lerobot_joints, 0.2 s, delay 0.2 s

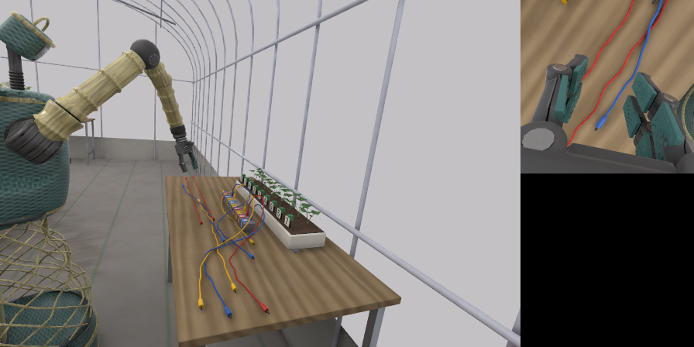R joints 138 3 28 102 -58 -54 -23, 759 -91 139, 17 -35 -92, -98 8 -21, 54. Torso joints 566. Base. Camera -38 -1442 498, 70 68 -23, 71 -69 10
{"j1.pos": 137.6, "j2.pos": 3.3, "j3.pos": 27.8, "j4.pos": 102.3, "j5.pos": -58.0, "j6.pos": -54.3, "j7.pos": -22.8, "grip.pos": 48, "t1.pos": 565.9, "forward.pos": 0.0, "left.pos": 0.0, "turn_left.pos": 0.0}

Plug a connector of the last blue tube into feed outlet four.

{"j1.pos": 131.4, "j2.pos": 8.0, "j3.pos": 32.3, "j4.pos": 98.3, "j5.pos": -48.7, "j6.pos": -51.2, "j7.pos": -20.7, "grip.pos": 53, "t1.pos": 566.4, "forward.pos": -0.2, "left.pos": 0.0, "turn_left.pos": 0.0}
